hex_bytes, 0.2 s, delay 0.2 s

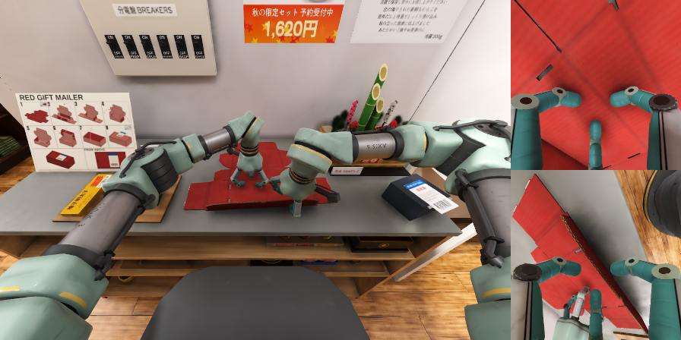R 106 422 344, 0 95 31, -87 16 -47, 46, tips 0 -31 132, 27 15 133, -27 15 133. L -18 496 478, 0 100 1, 9 -1 100, 45, tips 0 30 132, 27 -16 131, -26 -16 131. Base. Head 0 42. Camera 497, 0 67 74, 100 0 0

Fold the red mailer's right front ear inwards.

7FB7F9800800800800ABE800800800800800800800800800800800800800800800A6880080080080B80280F7E9805810800800800800800
